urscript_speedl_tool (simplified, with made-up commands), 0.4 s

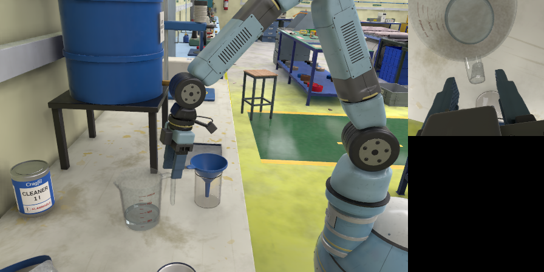R -72 440 797, -16 98 -8, -45 0 89, 50. Camera 586, 1 39 92, 100 -3 0

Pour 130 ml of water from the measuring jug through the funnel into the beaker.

speedl(in_tool([0.000, -0.001, 0.078, 0.00, 0.00, 0.00]), a=5)
rq_move(119)
